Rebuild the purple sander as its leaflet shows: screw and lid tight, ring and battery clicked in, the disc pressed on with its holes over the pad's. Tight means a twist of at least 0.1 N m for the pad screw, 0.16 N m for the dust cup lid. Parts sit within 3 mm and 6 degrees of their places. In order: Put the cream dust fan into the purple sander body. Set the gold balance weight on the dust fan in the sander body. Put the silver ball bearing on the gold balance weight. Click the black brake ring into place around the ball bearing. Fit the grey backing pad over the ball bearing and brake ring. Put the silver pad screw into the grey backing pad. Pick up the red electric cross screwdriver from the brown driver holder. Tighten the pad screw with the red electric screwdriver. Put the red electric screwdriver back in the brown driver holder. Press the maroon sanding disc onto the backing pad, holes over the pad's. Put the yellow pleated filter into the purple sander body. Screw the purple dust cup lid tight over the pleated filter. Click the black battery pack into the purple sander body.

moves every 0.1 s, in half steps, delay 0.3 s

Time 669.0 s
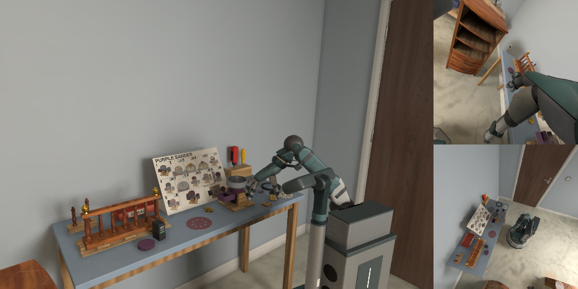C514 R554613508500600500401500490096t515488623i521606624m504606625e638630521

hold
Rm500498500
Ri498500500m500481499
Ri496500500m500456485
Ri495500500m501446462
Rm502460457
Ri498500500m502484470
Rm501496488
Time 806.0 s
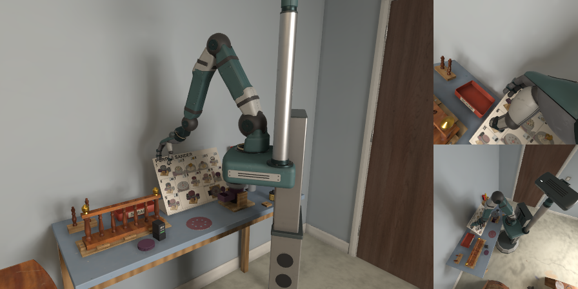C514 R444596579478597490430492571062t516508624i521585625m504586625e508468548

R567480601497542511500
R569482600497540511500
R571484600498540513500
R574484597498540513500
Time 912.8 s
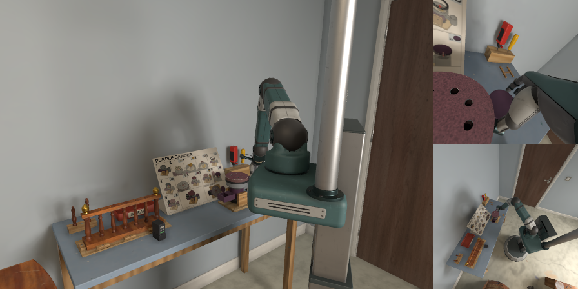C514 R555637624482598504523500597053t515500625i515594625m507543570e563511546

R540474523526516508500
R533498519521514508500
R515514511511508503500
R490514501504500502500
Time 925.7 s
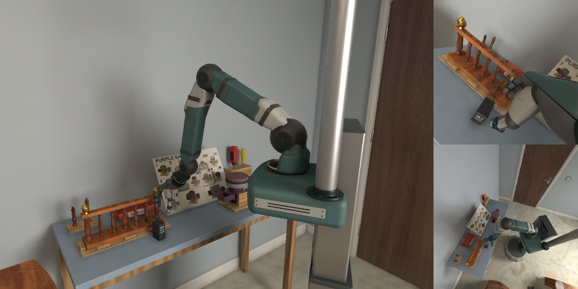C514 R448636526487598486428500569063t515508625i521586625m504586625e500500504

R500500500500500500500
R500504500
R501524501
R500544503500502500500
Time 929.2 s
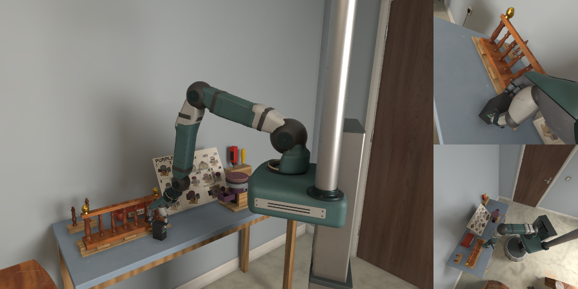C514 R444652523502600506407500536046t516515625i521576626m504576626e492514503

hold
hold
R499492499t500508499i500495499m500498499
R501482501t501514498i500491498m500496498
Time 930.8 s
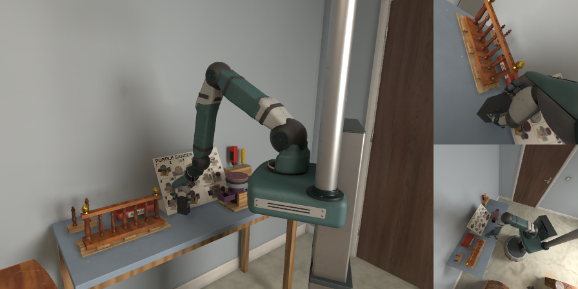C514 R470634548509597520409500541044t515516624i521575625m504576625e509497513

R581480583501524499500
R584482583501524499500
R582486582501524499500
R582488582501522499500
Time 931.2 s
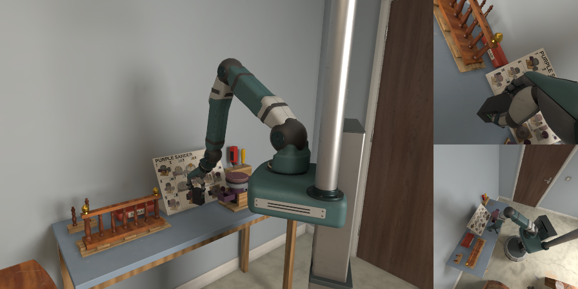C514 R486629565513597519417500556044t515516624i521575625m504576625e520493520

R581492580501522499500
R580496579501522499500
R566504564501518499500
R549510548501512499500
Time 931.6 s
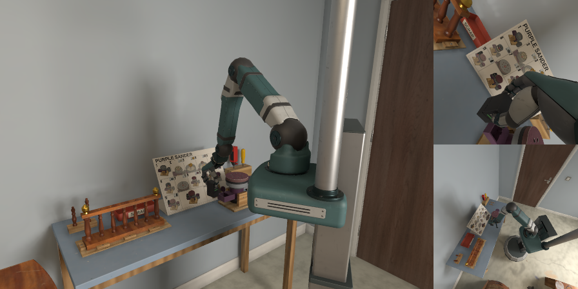C514 R502627581517597517428500570044t515516624i521575625m504576625e530492527

R527510524
hold
hold
hold
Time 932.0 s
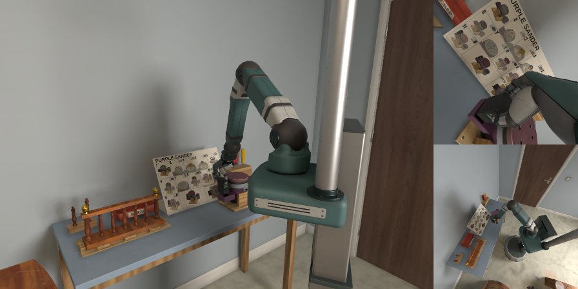C514 R514628594519597515436500577044t515516624i521575625m504576625e538495533

hold
R501508501499504501500
R501516501497504503500
R501516501
R499512501499502501500
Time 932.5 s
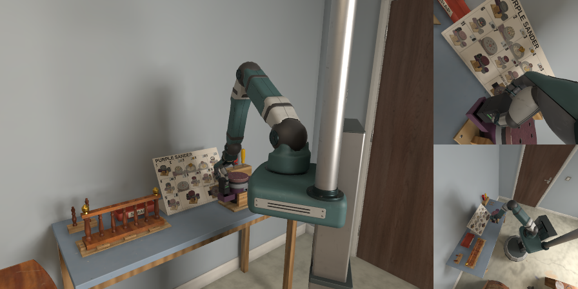C514 R515629594519597516436500577044t515516624i521575625m504576625e538496533

R500512500
R500510500500500500500t502521496m500493499
R500506500
hold
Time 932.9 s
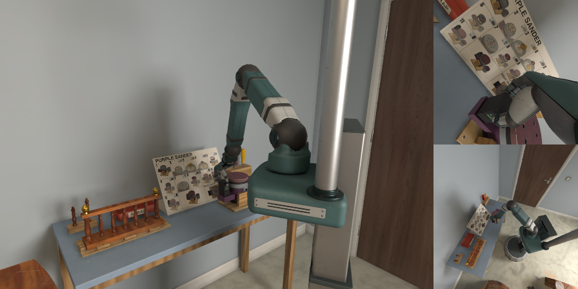C514 R515632594518597514438501579044t515516624i521575625m504576625e538498535

hold
hold
hold
R500506500t502525495i499484497m500492498
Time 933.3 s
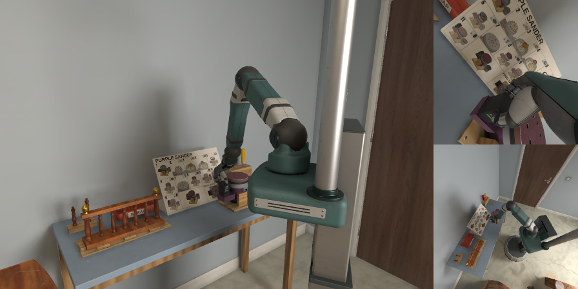C514 R515634594518597513438501579044t515516624i521575625m504575626e538500536

R500512500t503538488i499476493m501487496
R500516500t504541486i499473492m501486495
R500520500t505543485i500472491m501484495
R501522501
R500520500
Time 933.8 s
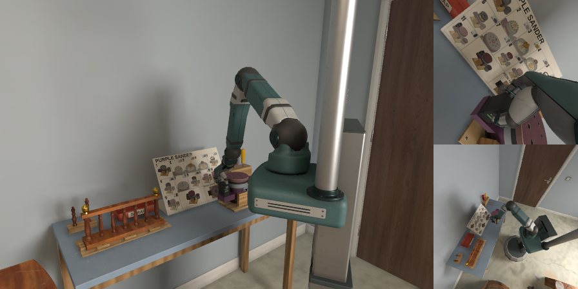C514 R514635594518597514438501579043t515516624i521575625m504575625e537500536

R500524500
R500528500
R500532500
R499528499
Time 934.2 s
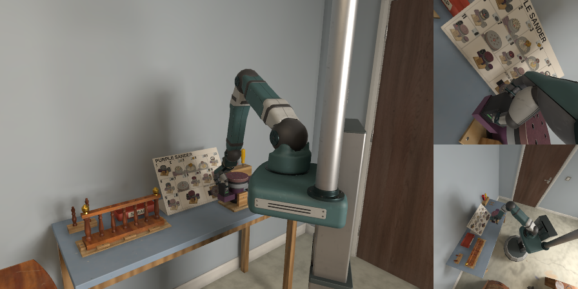C514 R515637594518597514438500579043t515516624i522574625m505575625e537503537

R497528497
R497528497
hold
hold
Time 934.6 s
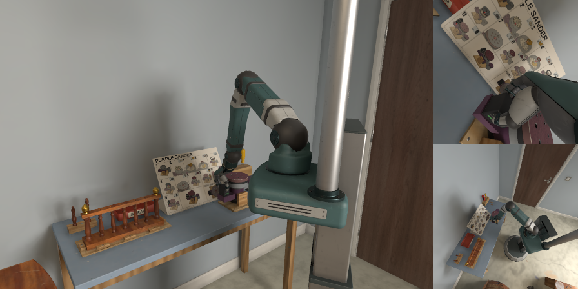C514 R515638595518597514439500579043t514515624i522573624m505574625e537504538

R497518497
R497508497
R497500497
R497494497
R497492497
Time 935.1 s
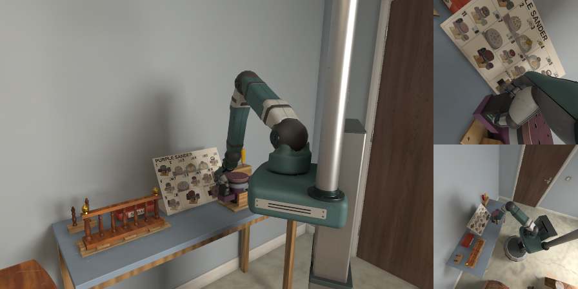C514 R515638595518597514439500579043t514515624i522573624m505574625e537504538

R497494497
hold
hold
R497498497t504544485i498473492
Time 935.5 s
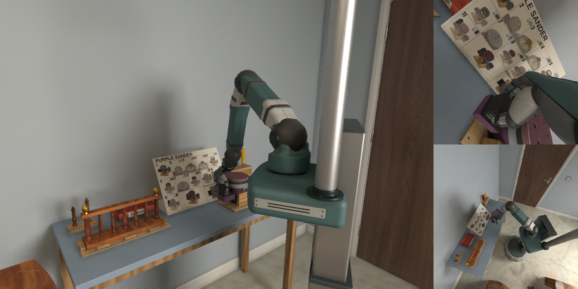C514 R515638594518597513439501579043t515515624i522573625m505574625e537503538

R497502497
R499502499
R499502499
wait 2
R499504499t502523495i500486497m500492498
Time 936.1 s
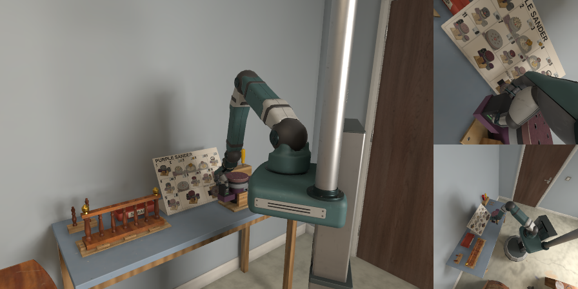C514 R515638594518597514439500579044t514515624i521573625m505574625e537503538

Rt500499500i500499500m500499500
Rt500498500i500502500m500502500
Rt500497500i500504500m500504500
Rt501492499i500511500m500511500
Rt501491500i500513500m500512500
Rt501496500i500507500m500507500
hold
R500492500t500502500
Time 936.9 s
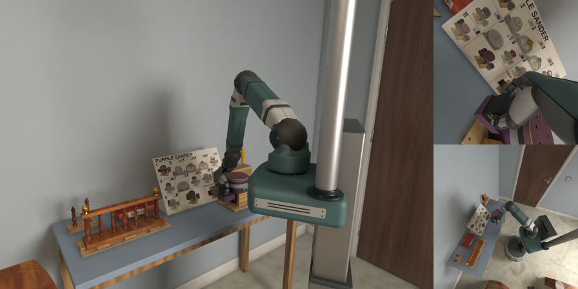C514 R514639594518597514438501579054t514510624i521579625m505579625e537504538

R500482500t500502500
R501466499t500490500i500512500m500512500
R501450499t500481499i500516500m500520500
R500436500
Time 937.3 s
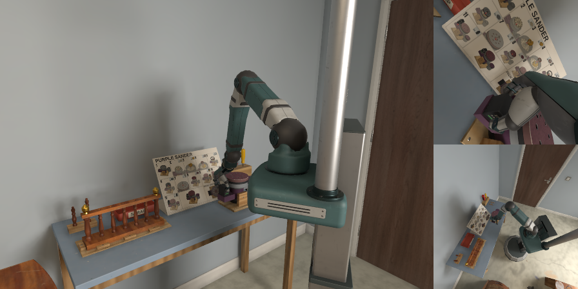C514 R514638594518597514438501579066t515506624i521586625m505587625e537503538

R500430500i500508499
R500444500i500504499
R500472500
hold
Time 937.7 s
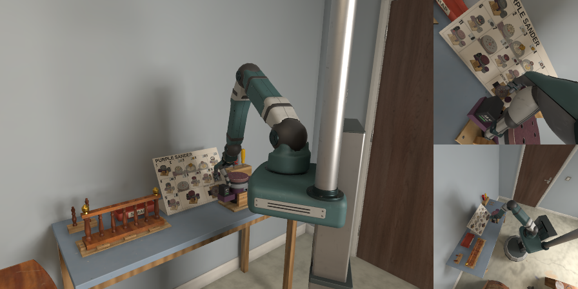C514 R515628594518597514438501579096t515490624i521602625m504604626e538496533

hold
hold
hold
hold
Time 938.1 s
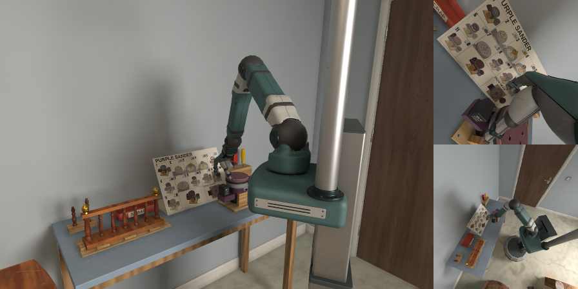C514 R515621594518597514438501579096t515488623i521605624m504606625e540490530

hold
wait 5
R502494496
R510470478
R518444457
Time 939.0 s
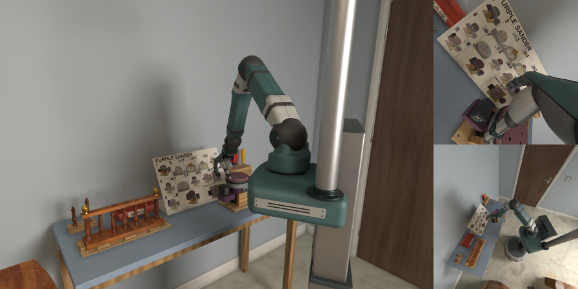C514 R515621594518597514438501579096t515488623i521606624m504606625e540490530

R521430443
R521432446
R513458467
R505484487
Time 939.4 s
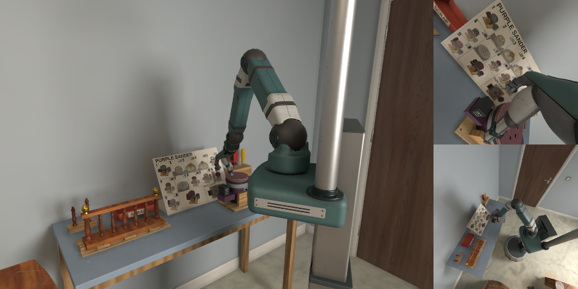C514 R517613588518597514438500579096t515488623i521606624m504606625e542484525

R500500500
hold
hold
hold
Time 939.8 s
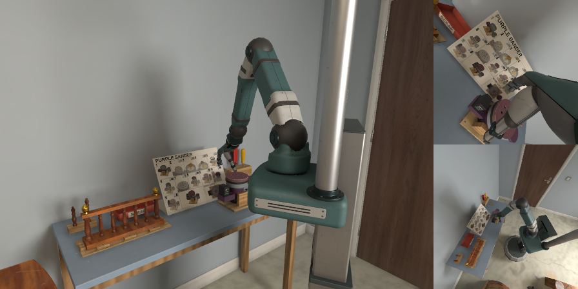C514 R519606582518597514438500579096t515488623i521606624m504606625e545476516

hold
hold
hold
hold
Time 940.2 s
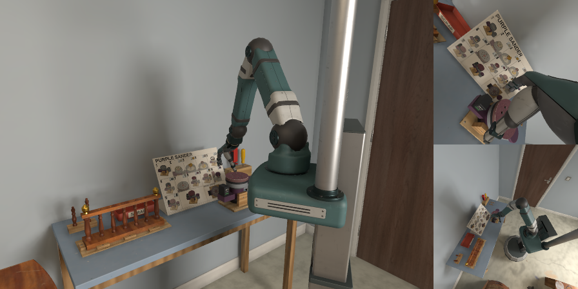C514 R519606582518597514438501579096t515488623i521606624m504606625e545476516

hold
hold
hold
hold
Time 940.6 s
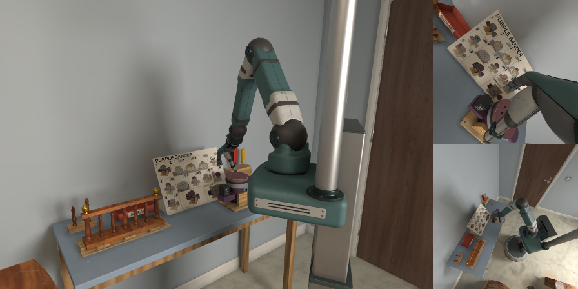C514 R519606582518597514438501579096t515488623i521606624m504606625e545476516

hold
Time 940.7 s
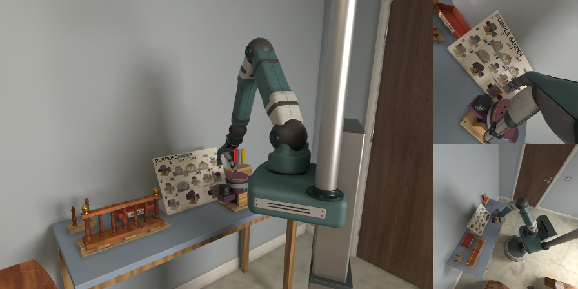C514 R519606582518597514438501579096t515488623i521606624m504606625e545476516

hold
hold
hold
hold
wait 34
done
